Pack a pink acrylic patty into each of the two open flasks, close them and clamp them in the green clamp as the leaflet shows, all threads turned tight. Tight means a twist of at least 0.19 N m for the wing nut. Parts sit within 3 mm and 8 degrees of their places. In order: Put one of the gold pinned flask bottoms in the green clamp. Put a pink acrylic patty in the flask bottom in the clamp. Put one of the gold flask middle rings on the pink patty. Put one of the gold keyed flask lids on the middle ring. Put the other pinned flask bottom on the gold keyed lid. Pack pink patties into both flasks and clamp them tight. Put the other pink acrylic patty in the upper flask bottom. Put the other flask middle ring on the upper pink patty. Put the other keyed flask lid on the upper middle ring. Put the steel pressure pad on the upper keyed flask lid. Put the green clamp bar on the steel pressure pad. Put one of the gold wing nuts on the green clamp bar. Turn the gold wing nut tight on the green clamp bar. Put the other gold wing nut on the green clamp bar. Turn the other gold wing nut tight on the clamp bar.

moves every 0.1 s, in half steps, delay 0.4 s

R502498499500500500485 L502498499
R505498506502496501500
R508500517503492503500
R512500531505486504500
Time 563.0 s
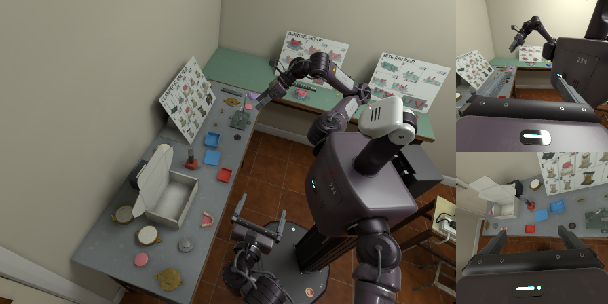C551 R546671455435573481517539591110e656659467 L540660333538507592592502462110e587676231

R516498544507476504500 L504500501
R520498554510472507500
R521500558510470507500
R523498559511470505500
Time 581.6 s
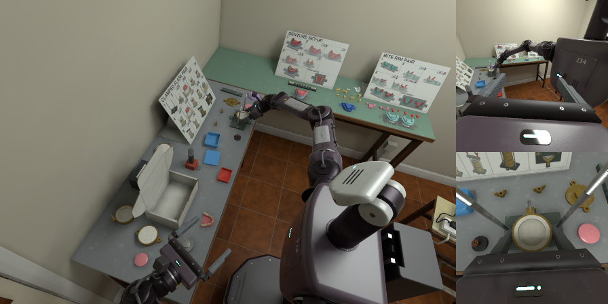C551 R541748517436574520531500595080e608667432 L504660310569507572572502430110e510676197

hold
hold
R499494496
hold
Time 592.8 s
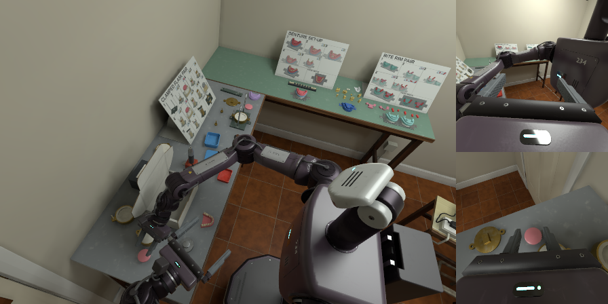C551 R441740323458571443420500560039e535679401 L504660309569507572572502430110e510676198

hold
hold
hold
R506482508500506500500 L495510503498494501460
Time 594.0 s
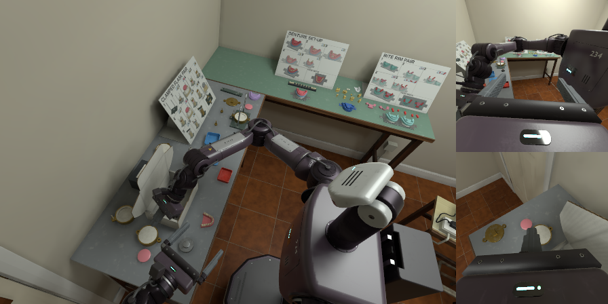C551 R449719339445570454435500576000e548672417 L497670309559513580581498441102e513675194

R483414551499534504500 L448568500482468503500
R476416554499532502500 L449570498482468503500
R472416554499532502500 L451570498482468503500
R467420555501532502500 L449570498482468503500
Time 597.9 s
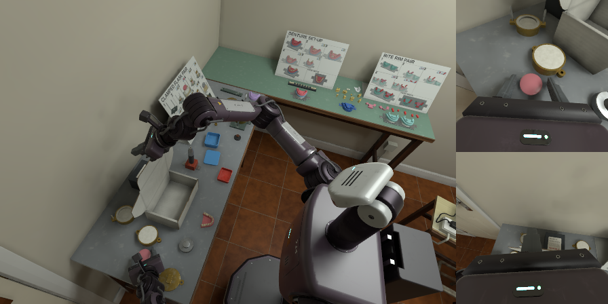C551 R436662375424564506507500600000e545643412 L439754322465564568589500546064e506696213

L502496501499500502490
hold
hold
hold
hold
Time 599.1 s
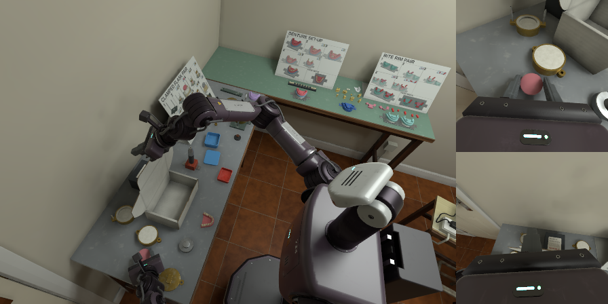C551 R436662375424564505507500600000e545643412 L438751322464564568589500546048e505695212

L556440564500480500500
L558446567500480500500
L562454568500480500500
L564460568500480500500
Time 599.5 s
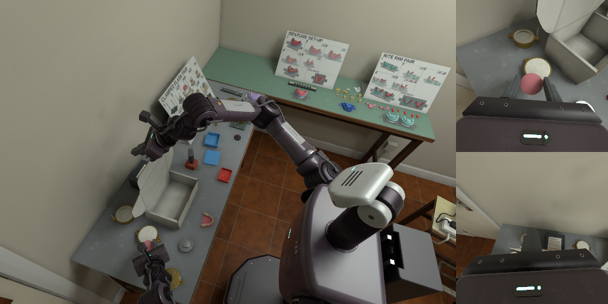C551 R436662375424564506507500600000e545643412 L445739330459564565584500554048e503695215

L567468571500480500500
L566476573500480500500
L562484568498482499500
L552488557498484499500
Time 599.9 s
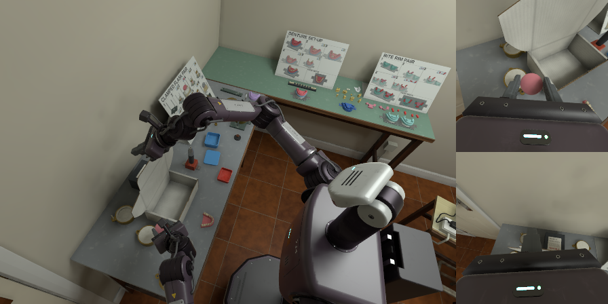C551 R436662375424564506507500600000e545643412 L457729343450564559576500565048e499696225

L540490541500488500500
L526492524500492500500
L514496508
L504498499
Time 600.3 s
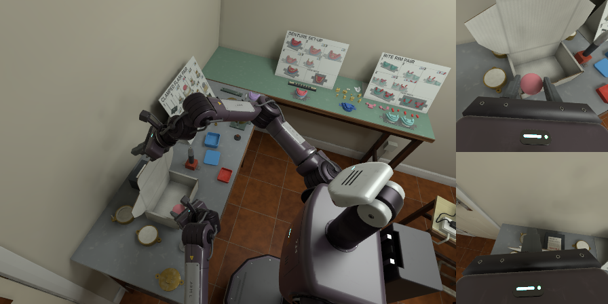C551 R436662375424564505507500600000e545643412 L471723358443564551566500575048e497702249

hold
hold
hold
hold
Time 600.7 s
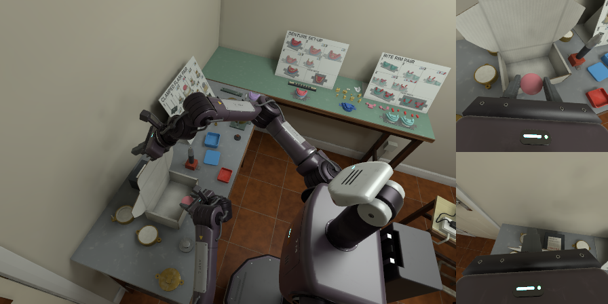C551 R436662375424564505507500600000e545643412 L477722365439565546561500579048e501706262

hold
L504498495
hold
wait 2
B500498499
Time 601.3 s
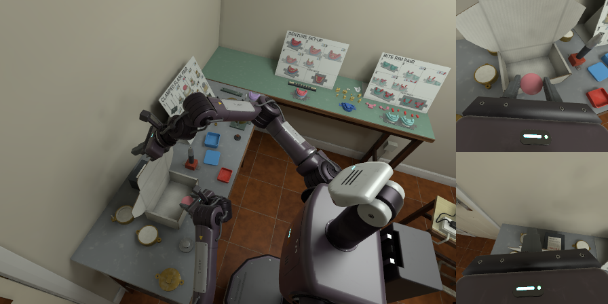C551 R436662375424564505507500600000e545643412 L477722365439565547561500579048e501706262

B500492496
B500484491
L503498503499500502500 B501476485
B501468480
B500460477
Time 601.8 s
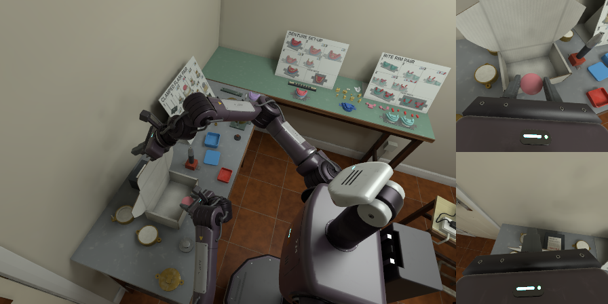C551 R436662376424564506507500600000e545643412 L477722365440565547561500579048e501706262

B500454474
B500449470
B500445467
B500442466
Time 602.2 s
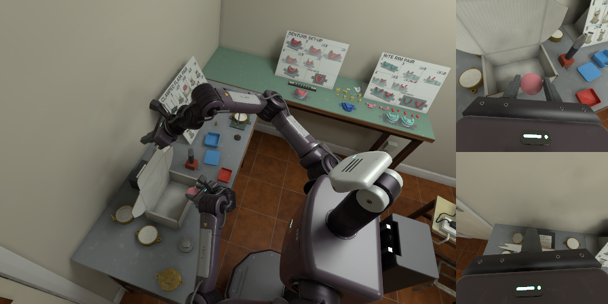C551 R442662391424564509512500599000e553643424 L483722378441564549565500576048e502705275

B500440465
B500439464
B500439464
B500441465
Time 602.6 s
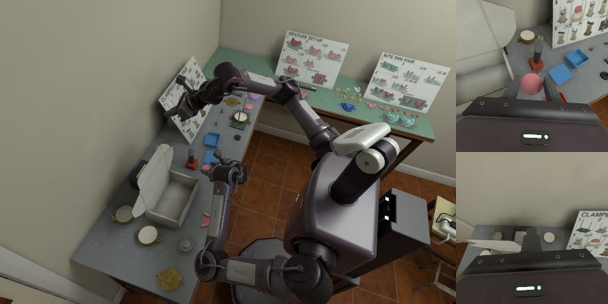C551 R458662426425564516520500598000e571643448 L497722410446564554571500570048e507705305

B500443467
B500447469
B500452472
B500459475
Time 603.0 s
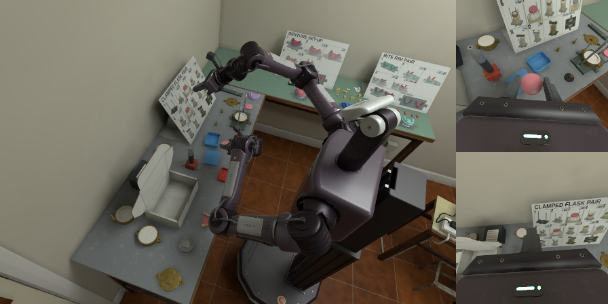C551 R482662467427564524531500595000e596643475 L519723446452564560578501562048e517705340

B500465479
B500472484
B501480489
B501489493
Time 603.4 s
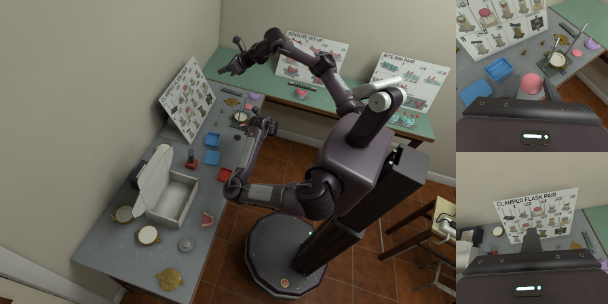C551 R506662500430564531540500592000e620643497 L541723475458564564584501554048e528706370

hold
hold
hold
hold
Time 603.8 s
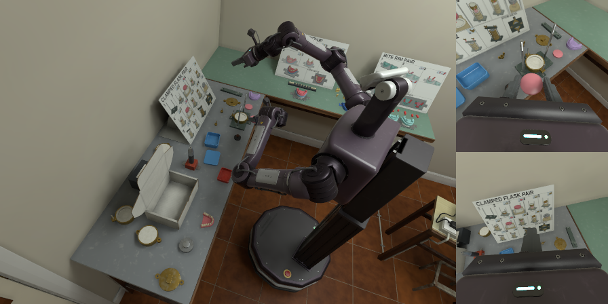C551 R521662516431564534545500589000e634643508 L554722490461564566587501550048e536706386

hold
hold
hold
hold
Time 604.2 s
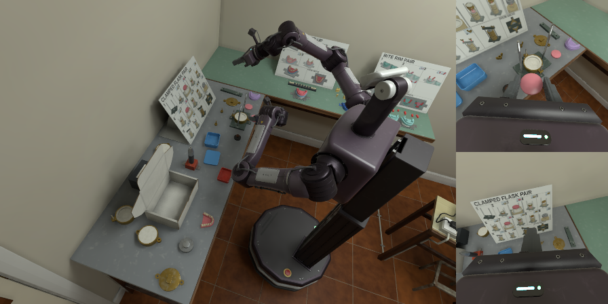C551 R521662516432564535545500589000e635643508 L554722490462564567587500549048e536705387

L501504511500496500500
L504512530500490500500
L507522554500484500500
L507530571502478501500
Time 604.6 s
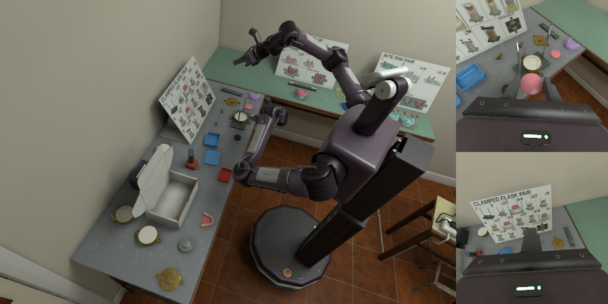C551 R521662517432564535545500589000e636643508 L555722491462564567587501549048e536705387

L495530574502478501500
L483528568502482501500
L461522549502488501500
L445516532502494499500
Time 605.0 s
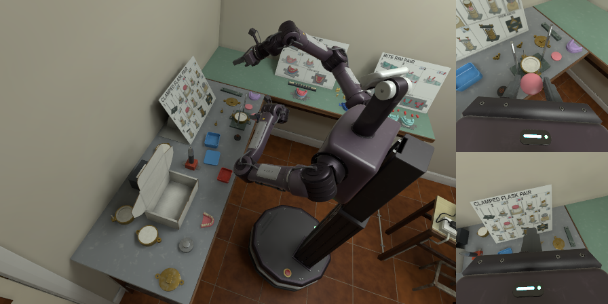C551 R521662517432564535545500589000e636643508 L555726498457565563583501555048e538703393

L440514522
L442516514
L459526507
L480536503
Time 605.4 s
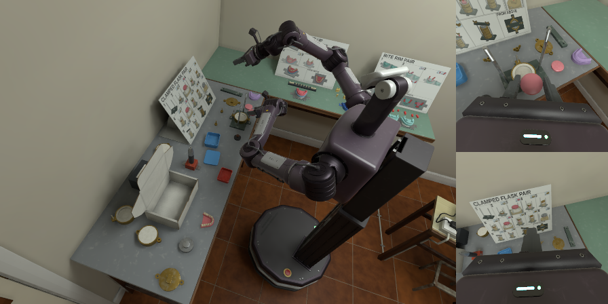C551 R521662517432564535545500589000e635643508 L550733514448564556574501567048e542692405

L494534500
L501526498500500500500
L501514496
hold
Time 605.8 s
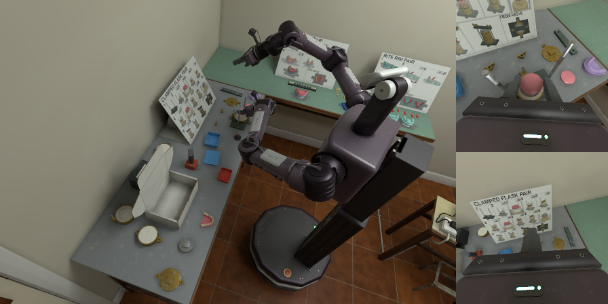C551 R521662517432564535545500589000e636643508 L540739518448564557574500567048e541690405

hold
hold
L501498496
L501502496
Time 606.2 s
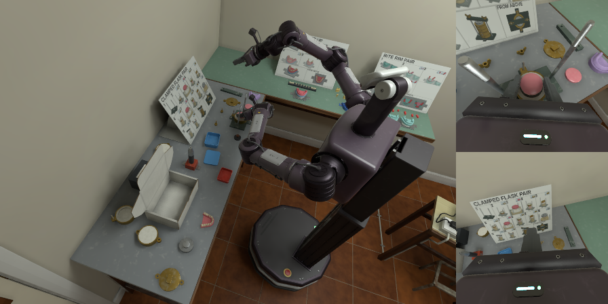C551 R521662517432564535545500589000e636643508 L539744518448564557574500567048e541690405

L501504496
L501506498
L501506498
L501504496
L501504496
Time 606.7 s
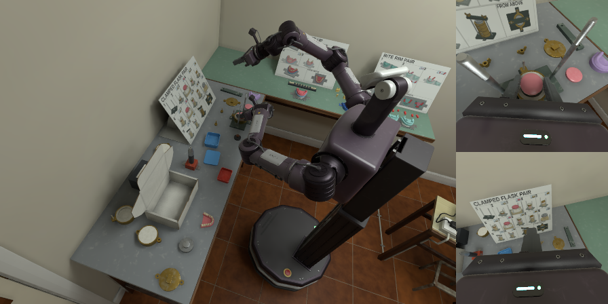C551 R521662517432564535545500589000e636643508 L539744518448564556574500567048e541690405

hold
hold
hold
L501498496500500500511
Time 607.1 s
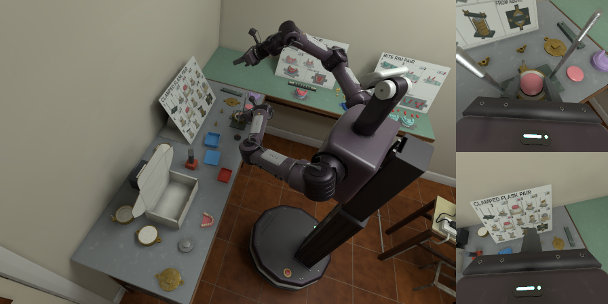C551 R521662517432564535545500589000e636643508 L539746518448564557574500567048e541691405

hold
hold
hold
hold
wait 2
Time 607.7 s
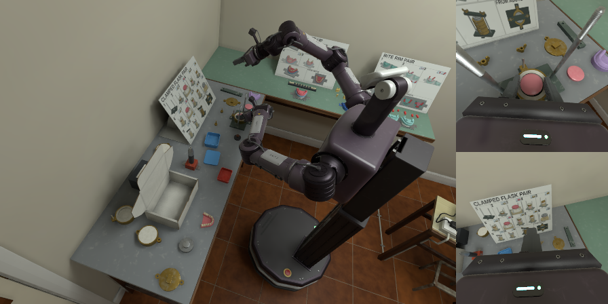C551 R521662517432564535545500589000e636643508 L539746518448564556574500567057e541691405

hold
L510486488
L521472477
L536456462
L547440453500500500529
L550424456500498500500
L547414466500494500500
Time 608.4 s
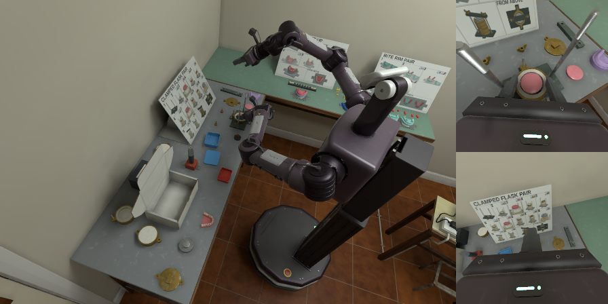C551 R521662517432564535545500589000e636643508 L542744516448564557574500567059e540691404

L545408475500494500500
L537406479499492502500
L521412469498492501500e579552516
L505426454498492499500e564552495
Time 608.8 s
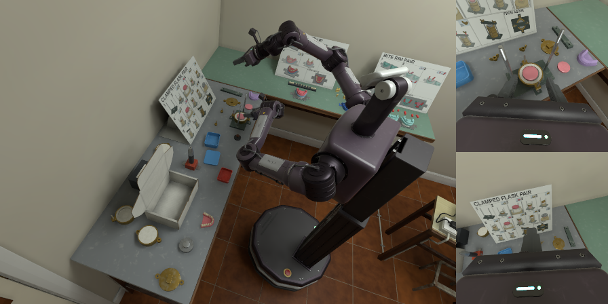C551 R521662517432564535545500589000e636643508 L550730508448564556574500568068e540696401

L478450433500490500500e531550471
L454470420500490500500e503546453
L441486414500492500500
L437496415500492500500
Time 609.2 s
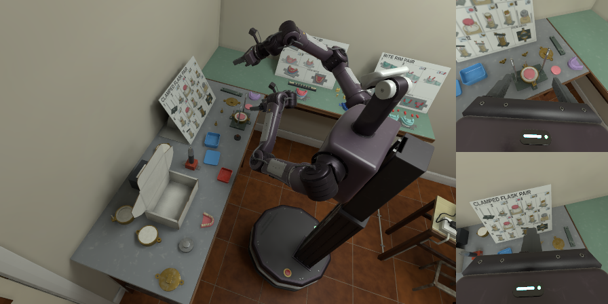C551 R522662517432564535545500589000e636643508 L556711502445565553570500571088e555707404

L434506417500492500500
L433514420499492502500
L433532431499492502500
L431550443500490500500
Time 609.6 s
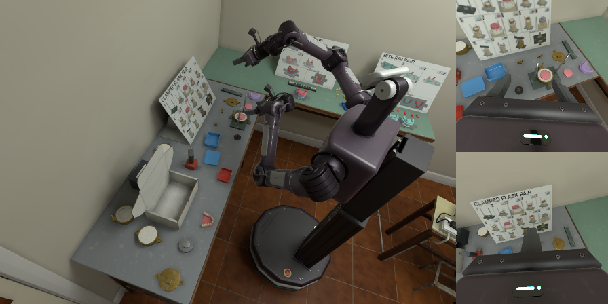C551 R521662517432564535545500589000e635643508 L544705483442565549565500576088e560721392

L436568461500490500500
L444578478500492500500
L454578493498494499500
L466572501499494498500
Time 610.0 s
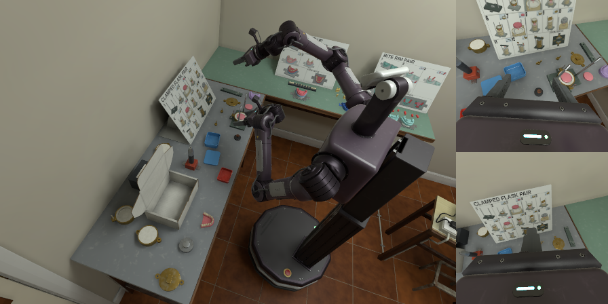C551 R521662517432564535545500589000e636643508 L529712468439564546560500580088e556726377

L479552502501496498500
L487532501500498500500
L494514498
L501504498
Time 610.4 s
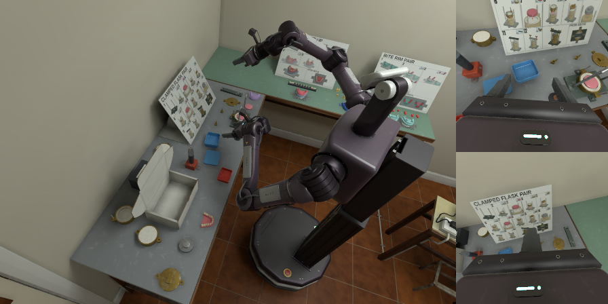C551 R521662517432564535545500589000e636643508 L518730467436565542555500583088e538717365

hold
hold
hold
hold
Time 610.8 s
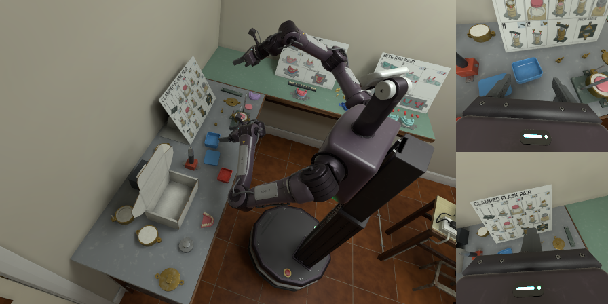C551 R521662517432564535545500589000e636643508 L516734467436565541554501584088e533712363

hold
L502498501
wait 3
B498503500
B491510500
B481520500
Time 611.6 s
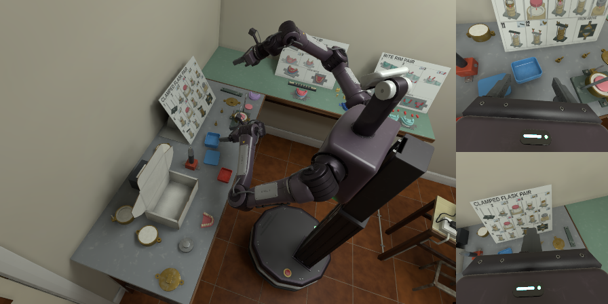C551 R521662517432564535545500589000e636643508 L516734467436565541555501584088e533712364

B472529500
B465537500
B461542500
B460543500
B461541500
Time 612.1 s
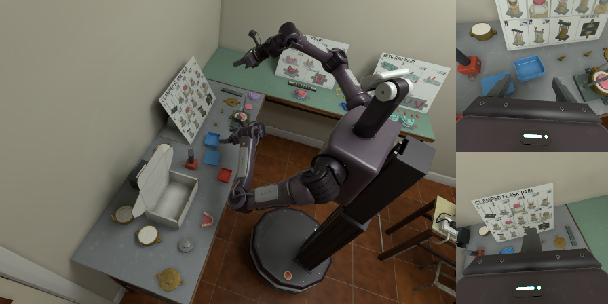C551 R522663510432564534545501589000e636643498 L516735460436565541555501584088e533713352

B465538500
B471531500
B479523501
B488513501
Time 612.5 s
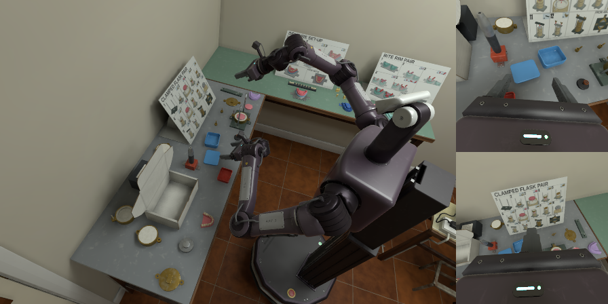C551 R523661486432564535545500589000e637643478 L518734436436565541555500584088e534712333

hold
hold
hold
hold
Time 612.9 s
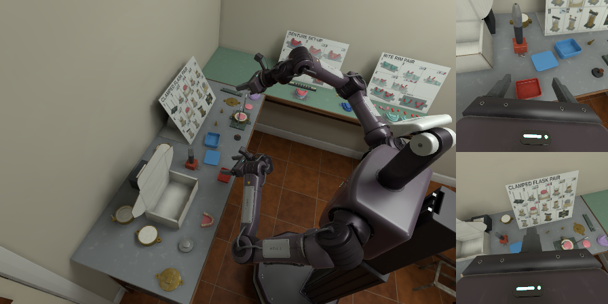C551 R524662465432564535545500589000e638643457 L519734416436565541555500584088e535712313

hold
L502496492
hold
hold
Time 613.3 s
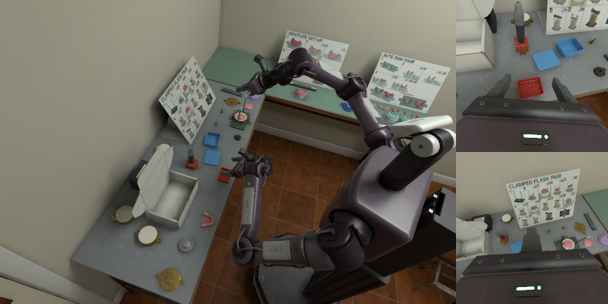C551 R524663467432565534545500589000e638643458 L519735417436565541555501584088e535712313

hold
hold
L491496481500498500500
L478494462
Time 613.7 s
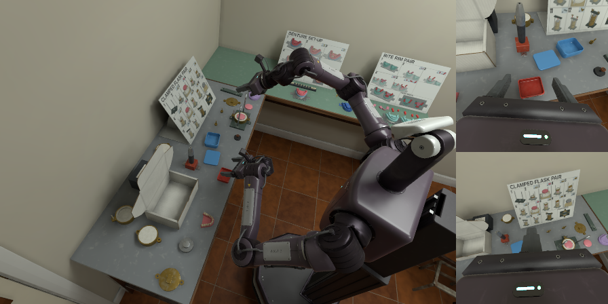C551 R524662466432564535545500589000e638643458 L519734416436565541555500584088e536712313

L463492439500496500500
L452490422500492500500
L444490413500492500500
L441490410500492500500
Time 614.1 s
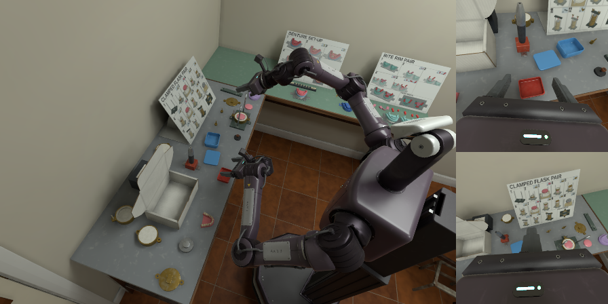C551 R524662466432564535545500589000e638643458 L517734414436565541554501584088e536713309

L441490408500492500500
L441490408500492500500
L441488410500492500500
L442488411500492500500
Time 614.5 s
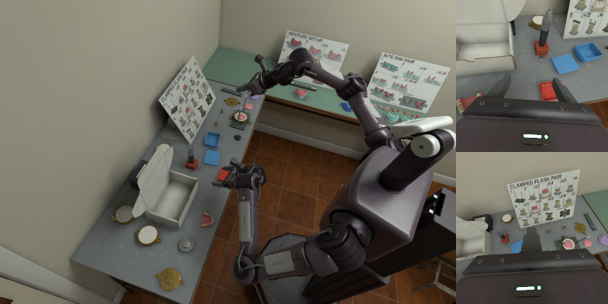C551 R524662466432564535545500589000e638643458 L507733399434565538550500586088e536714298

L441490408500492500500
L441490408500492500500e509442424
L443488409500492500500e514440429
L443490409500490500500e511426434
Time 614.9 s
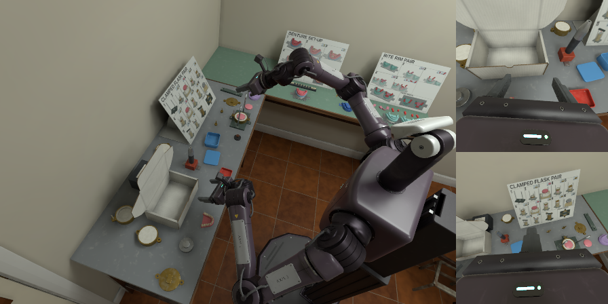C551 R524662466432564535545500589000e638643458 L493731379432565534545500589088e535707279

L441490408500490500500
L442490411500492500500
L445492417500494500500
L448500427500494500500
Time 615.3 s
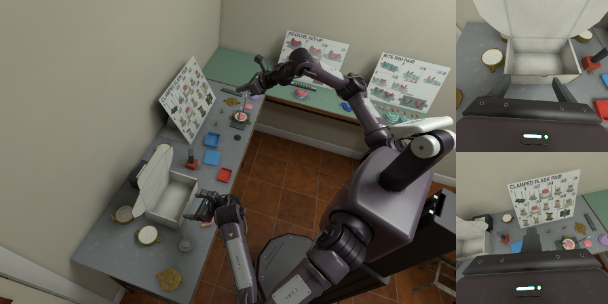C551 R524662465432564535545500589000e638643458 L479729359430565530540500592088e536693261

L450522450498494499500
L453546476
L457562498
L462566508
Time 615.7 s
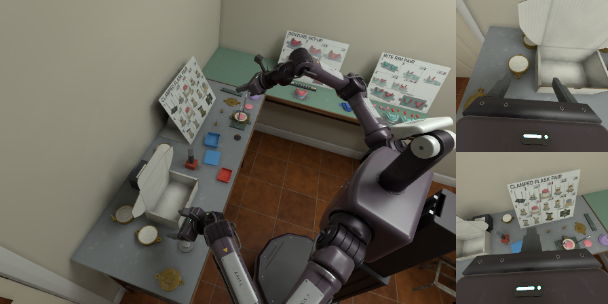C551 R524662465432564535545500589000e638643458 L466727340429565526534499594088e539671249

L474552509
L487532509
L496512505
hold
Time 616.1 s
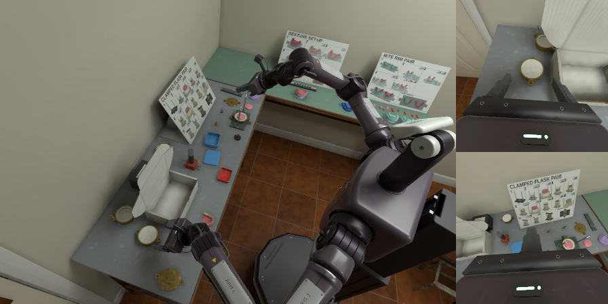C551 R524662466432564535545500589000e638643458 L453738335429566524531500595088e539680251

hold
hold
L491510504
L477522508
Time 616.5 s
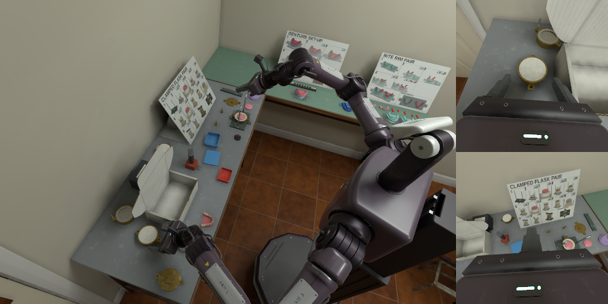C551 R524662466432564535545500589000e638643458 L450745336429566524531500595088e539685253

L467532513
L463536514
L468530511
L479518507
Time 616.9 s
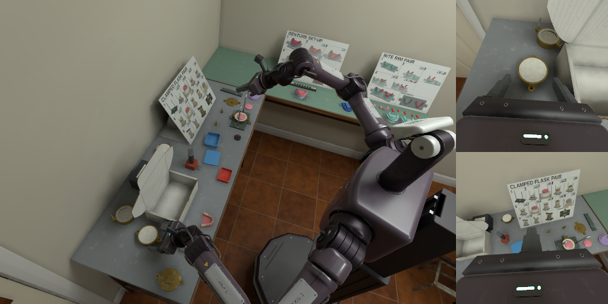C551 R524662465432564535545500589000e638643458 L447748337429566524531500595088e539688255

L491506504501500502500
hold
hold
L502496499500500500460
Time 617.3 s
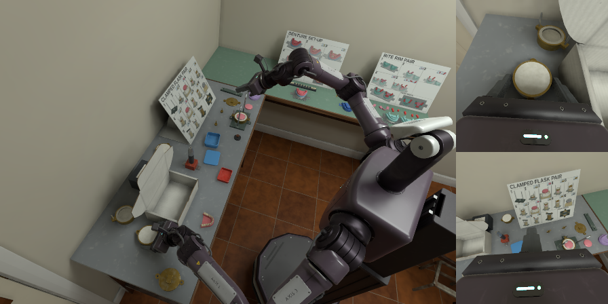C551 R524662466432564535545500589000e638643458 L439755339429566523531500595088e537696262

L502498499500500500460
L502498499500500500460
hold
L502496499500500500460
L502496499500500500490
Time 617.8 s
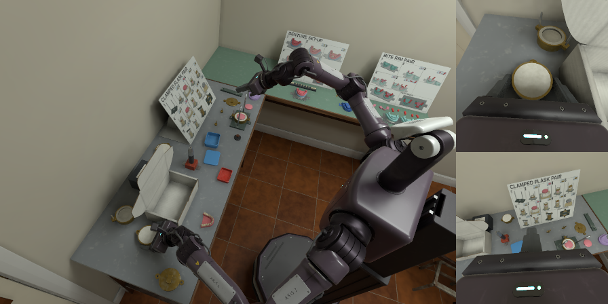C551 R524662466432564535545500589000e638643458 L439755340428565524532500595088e537696262

L502496499499498502490
L502496501499498502490
L504496501500500500500
hold
hold
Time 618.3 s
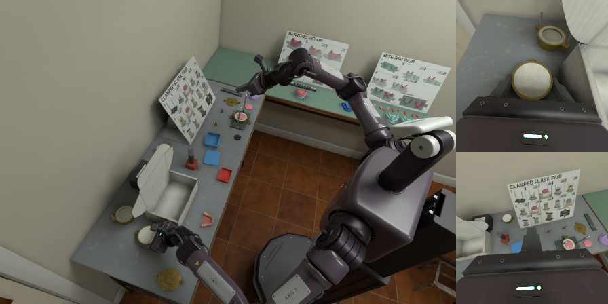C551 R524662466432564535545500589000e638643458 L439755340429566524532500595080e537696262

hold
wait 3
L504494501
hold
hold
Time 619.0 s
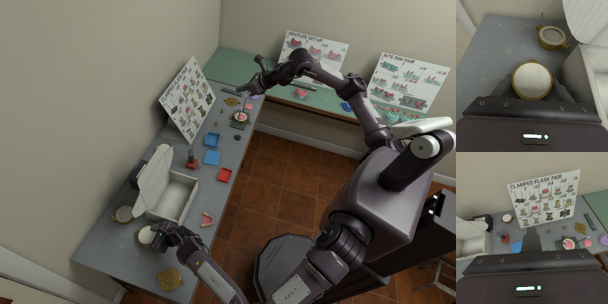C551 R524662465432564535545500589000e638643458 L439755340428565524531500595080e537696262

hold
L502478501
L502458501
L504436499
L511426497
L521430493
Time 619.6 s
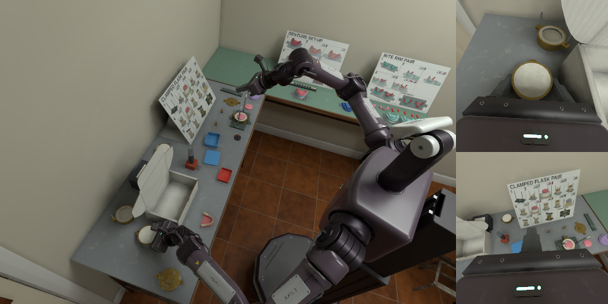C551 R524662466432564535545500589000e638643458 L439754340428566524531500595080e537696262

L531444492
L538452490
L541454493
L545458511
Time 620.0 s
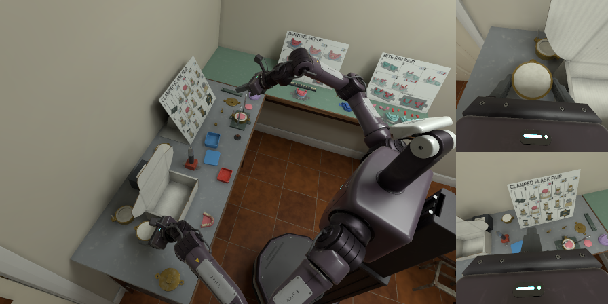C551 R524662466432564535545500589000e639643458 L440741339428565524531500595080e536692260

L547460532
L551462554
L557458570
L561458576
